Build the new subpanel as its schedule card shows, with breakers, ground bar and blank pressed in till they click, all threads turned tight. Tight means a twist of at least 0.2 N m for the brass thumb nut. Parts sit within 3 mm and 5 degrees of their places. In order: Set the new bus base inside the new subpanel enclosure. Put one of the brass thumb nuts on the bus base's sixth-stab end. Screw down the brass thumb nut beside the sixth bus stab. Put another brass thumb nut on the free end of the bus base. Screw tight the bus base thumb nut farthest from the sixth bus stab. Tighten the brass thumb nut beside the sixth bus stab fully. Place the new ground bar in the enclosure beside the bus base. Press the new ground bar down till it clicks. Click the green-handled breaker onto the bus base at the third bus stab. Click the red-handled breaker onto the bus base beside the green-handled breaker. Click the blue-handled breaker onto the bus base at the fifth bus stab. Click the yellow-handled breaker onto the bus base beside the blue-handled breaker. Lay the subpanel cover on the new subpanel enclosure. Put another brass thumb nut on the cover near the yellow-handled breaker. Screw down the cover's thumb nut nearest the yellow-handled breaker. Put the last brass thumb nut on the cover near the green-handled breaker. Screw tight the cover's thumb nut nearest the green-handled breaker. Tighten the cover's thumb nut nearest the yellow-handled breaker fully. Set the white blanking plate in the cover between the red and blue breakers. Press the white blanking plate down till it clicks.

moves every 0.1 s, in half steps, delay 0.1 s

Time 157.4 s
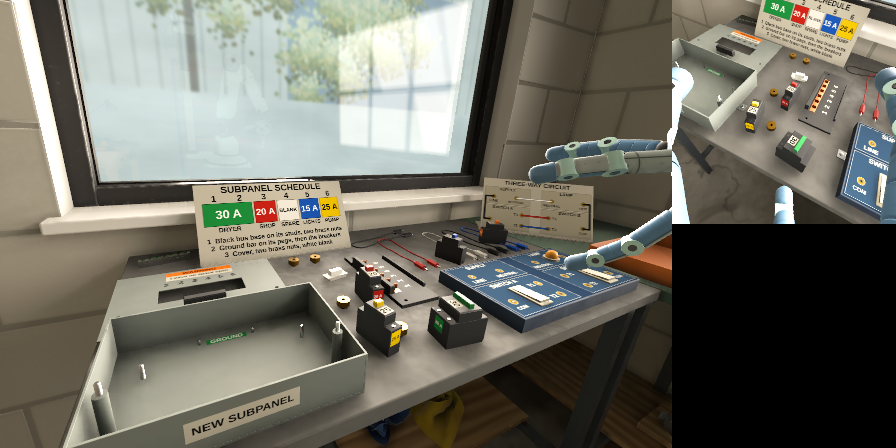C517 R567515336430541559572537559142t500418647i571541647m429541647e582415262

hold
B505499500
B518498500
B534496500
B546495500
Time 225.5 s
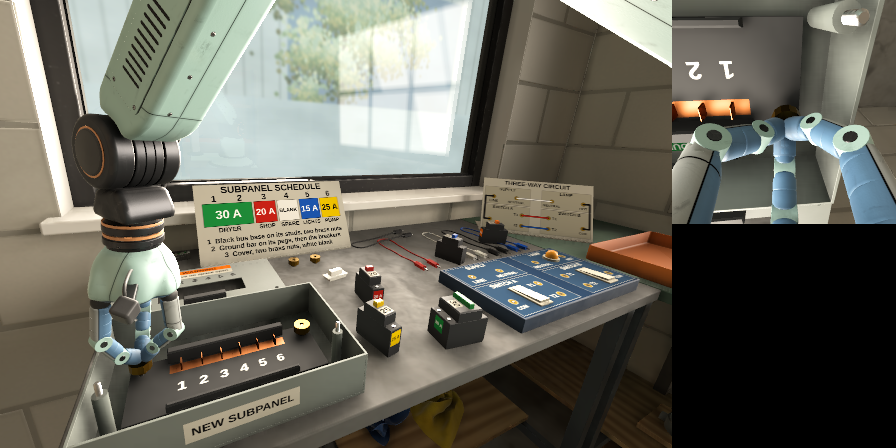C517 R442570332493600498402493517000t500494643i506504644m495504643e506450306

R497522495488618497500t500509495m514491490
R497522497490616498500i486492491m514491491
R495522497491618496500t500509496
R495522497491620496500t500510495i485491490m515491490
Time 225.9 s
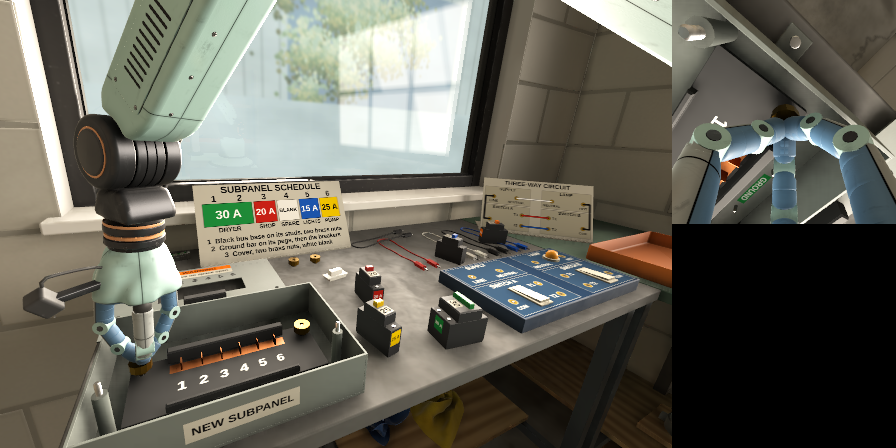C517 R442571332493600497450499587000t500494643i506503644m495503643e506450307

R494522499491620496500i484491489
R494522499491618496500i485491490
R494522499491618496500
R496522499493620496500
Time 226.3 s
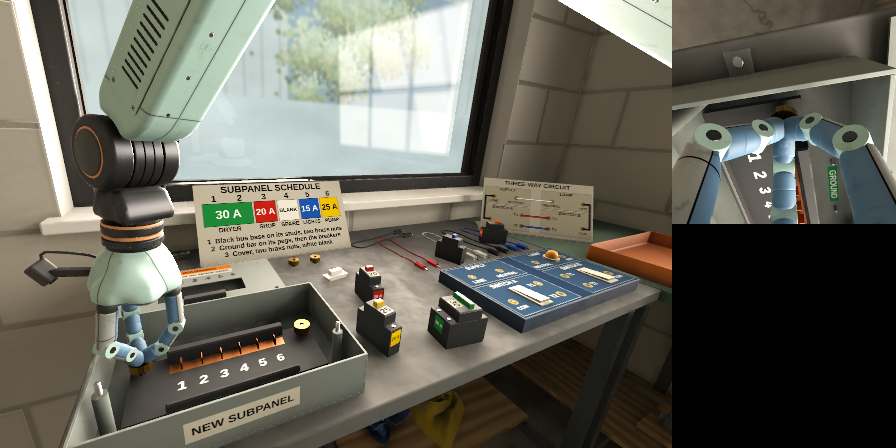C517 R442571332493600497535505594000t500494643i505503643m495503643e506451307

R496522499493618496500
R498522500491618496500
R498522500491620496500
R498522500491610496500i486492491
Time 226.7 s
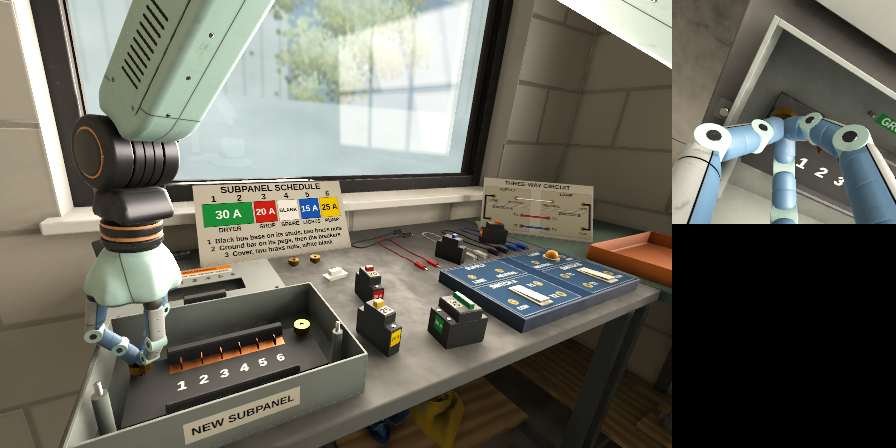C517 R442571332493600497594508533000t500493643i505503643m495503643e506451307

R498522500495570497500
hold
R498522500498506500500
Rm514491491
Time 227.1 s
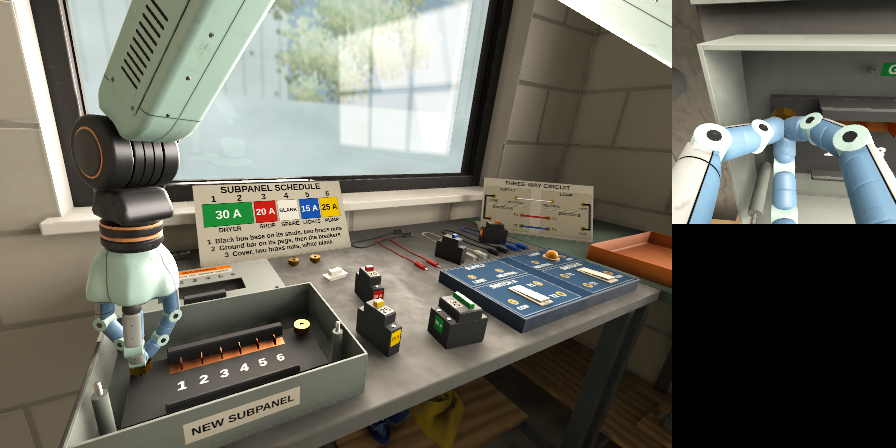C517 R442571332493600497599507492000t500494643i506503643m495503643e506451307

hold
R498520500t500510495i486492491
R498506500t500506497i490495494m510494494
R498494500500492500500t500499501i499499500m501499500
R498490500504452501500t500494503i505503503m495503503
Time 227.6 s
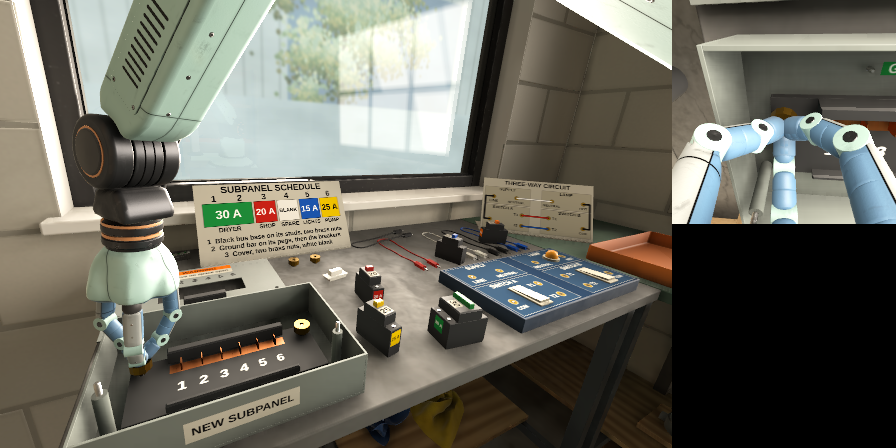C517 R442570332493600496599507492000t500493644i506503644m494503644e506451307

R500490500507410504500m495503502
R500494500509388504500i504502502
R500498500507384504500
R500500500507384504500
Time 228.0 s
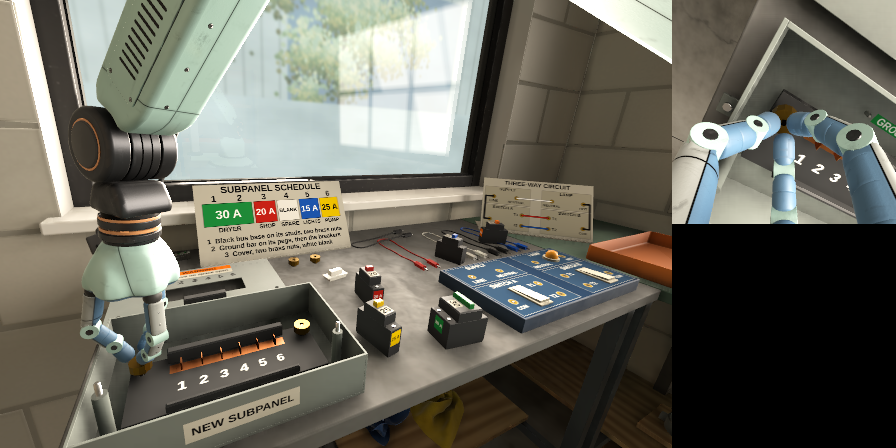C517 R441569332493600497583507556008t500488647i510506646m489506646e507449306

R500502500507384504500
R500502498507384504500
R500500498507384504500
R500500500509386504500
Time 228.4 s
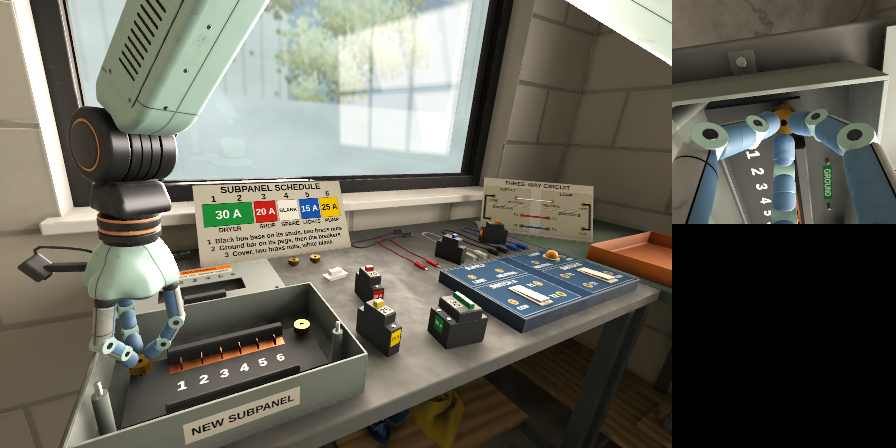C517 R442569332493600497510504599009t500487647i511506647m489506646e506450306

R500500500509384506500
R500500500507382504500
R500500500507384504500
R500502500507384504500
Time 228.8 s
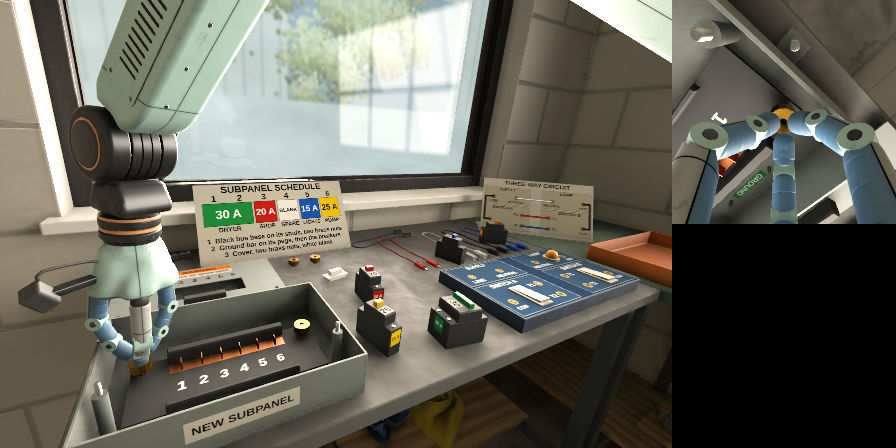C517 R442569332493600497430497571009t500487647i511506647m489506646e507449306

R500502500509384504500
R500500500509384504500i500501500
R500500500507384504500t500501500i499500500
R500500500507382504500t500505498i493497497m506497497
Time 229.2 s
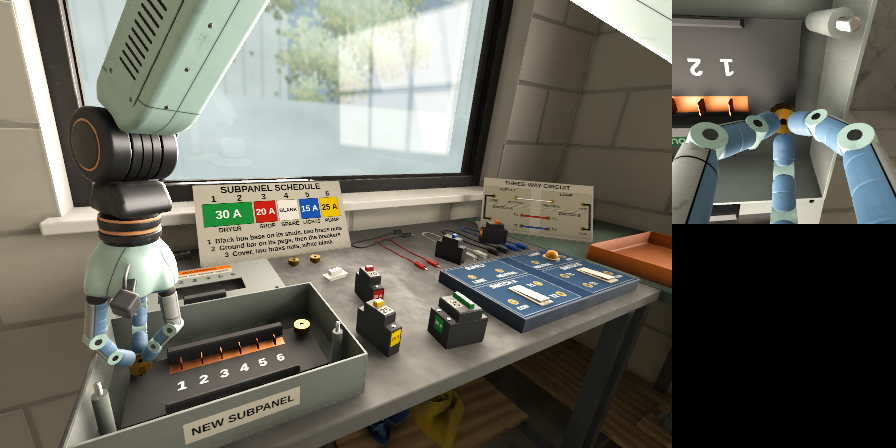C517 R442569332493600497401492492009t500487647i511506647m489506646e507449306

R500500500509384504500t500501500i499499500m501500500
R500500500509384504500t500506497i493496496m507496496
R500500500507384504500t500499501i502501501m499501502
R500502500507384504500m498501502
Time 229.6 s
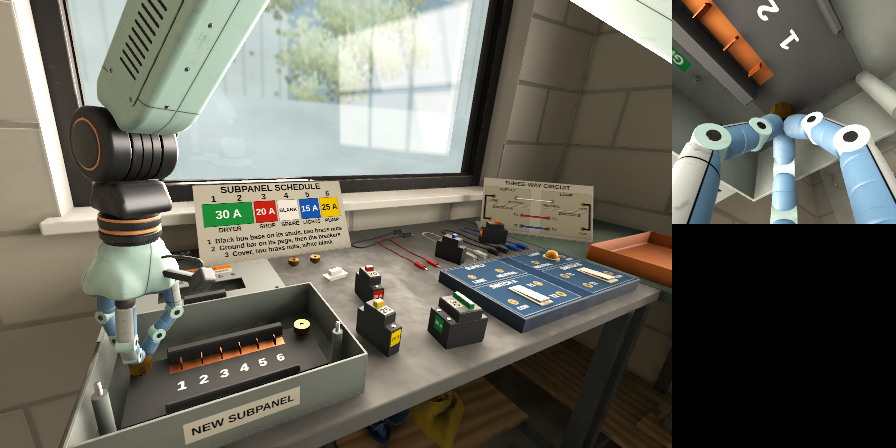C517 R442569332493600497444493418001t500491645i507504645m493504644e507449306

R500502500509386504500
R500500500509384504500
R500500500509384504500
R500504500507384504500
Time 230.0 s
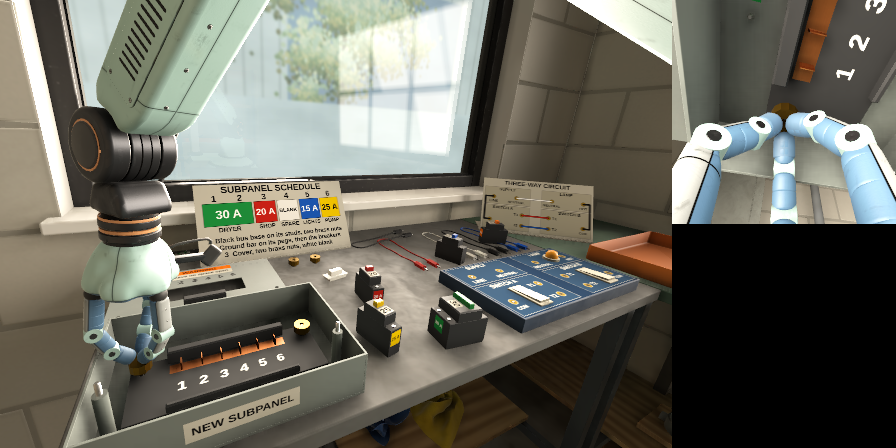C517 R441569332493600497526499404005t500490647i509505646m491506647e506450306

R500508500507392504500
R500518500505432503500
R500526500502484500500
R500528500496544499500
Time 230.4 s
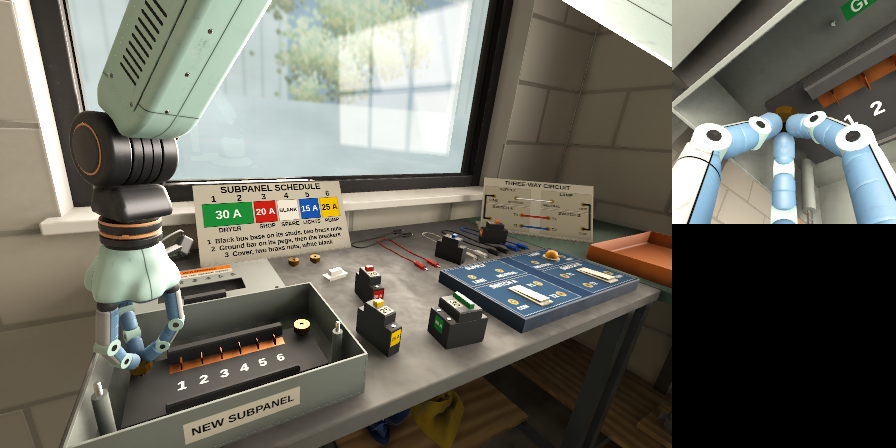C517 R442570332492600497578504437005t500489647i509506645m490505646e506450306

R500528500493592496500t500499500
R500528500491614494500i501500502
R500528498489620493500t500500501i502500501m500499500
R500526498489618495500t500504498i496497498m506495497
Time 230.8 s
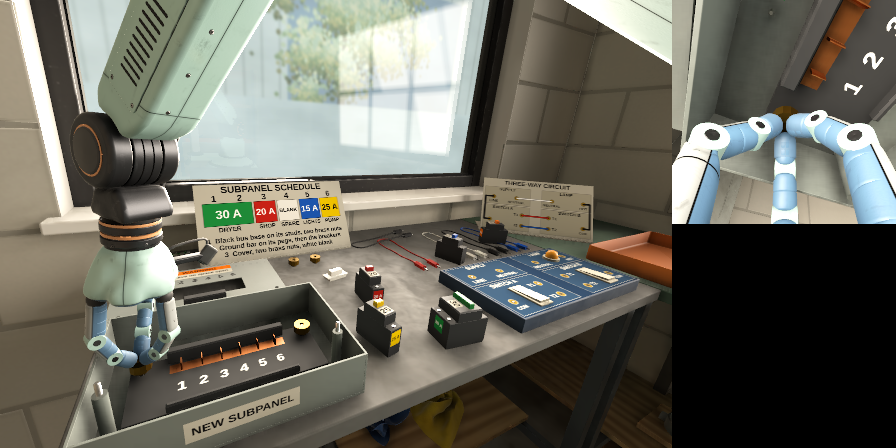C517 R441570332492600498523500403005t500490646i509505645m491506646e506450306

R500526498489620495500t500509496i490494494m512492492
R501526496489620493500t500512494i485491491m515491489
R501524496489620493500t500512494i483490490m515491489
R499524496491618496500i483490489m515490489
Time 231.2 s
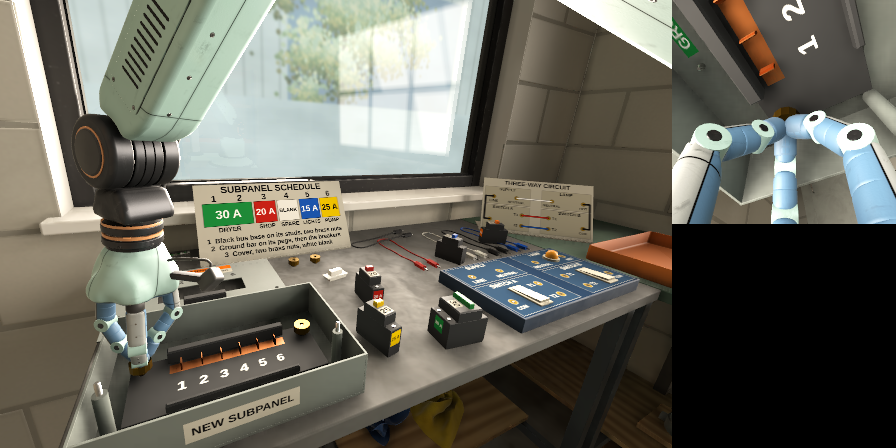C517 R442571332493600498439494421000t500494643i507504643m495504644e506451307

R497522495491618496500
R497522497491618496500
R497522497490618498500
R497522495490618498500
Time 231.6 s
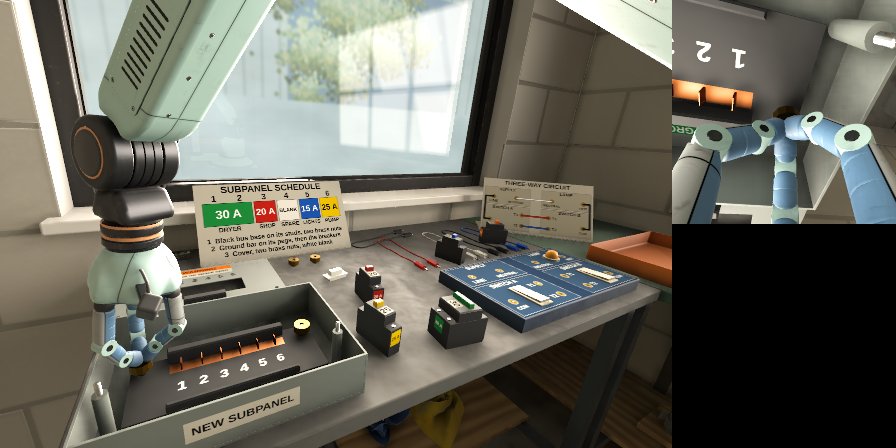C517 R442571332493600498400493496000t500495643i507504643m496504643e506451307

R497522495489620495500
R497522495489618495500
R497522497491618496500
R497522497491618496500
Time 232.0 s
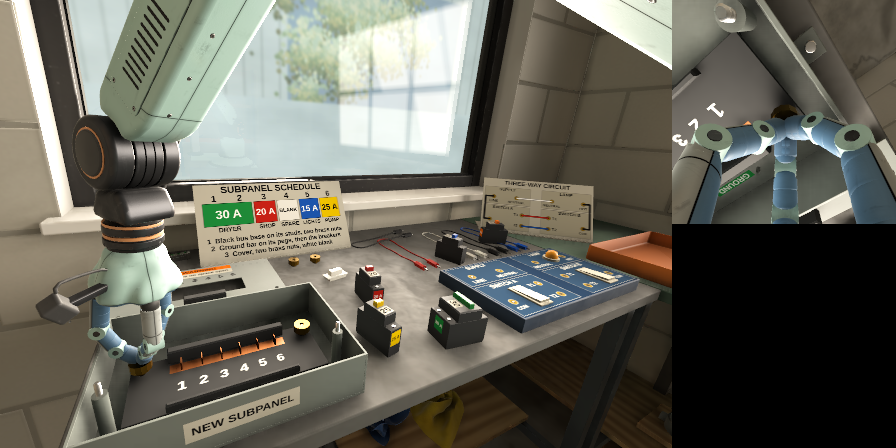C517 R442571332493600497433497574000t500495643i507504643m496504643e506451307

R495522497490620498500
R495522497490620498500
R494522499491620496500
R494522501491620496500
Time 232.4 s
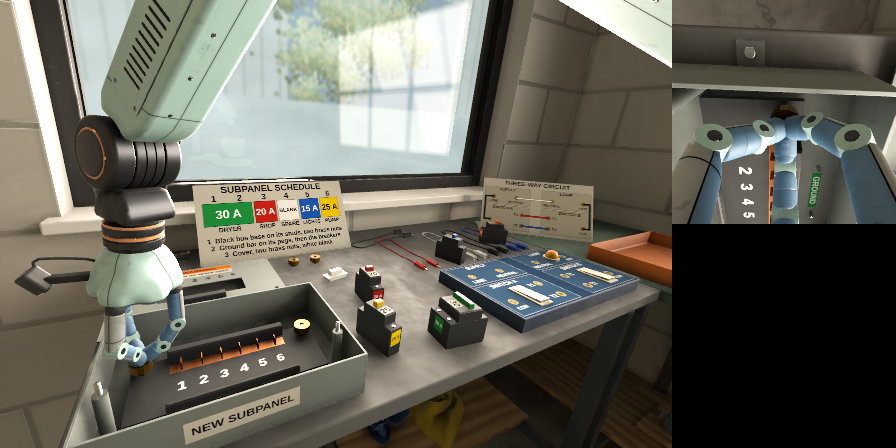C517 R442571332493600497513504599000t500494643i507503643m496504643e506451307

R496522501493618496500
R496522499493620496500i485492490
R496522499491618496500m514491490
R498522500491618496500
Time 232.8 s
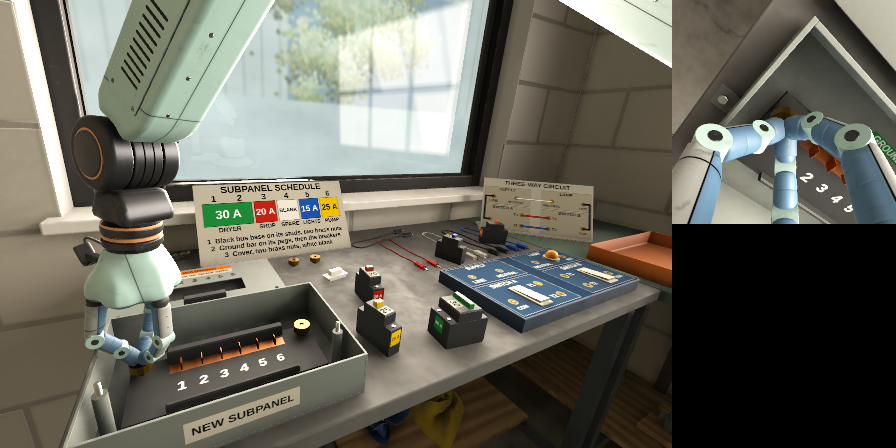C517 R442571332492600497584508553000t500494643i507503643m496504643e506451306

R498522500491612496500i486492491
R498522500495570497500m513491491
R500522500498526498500t500510495
hold
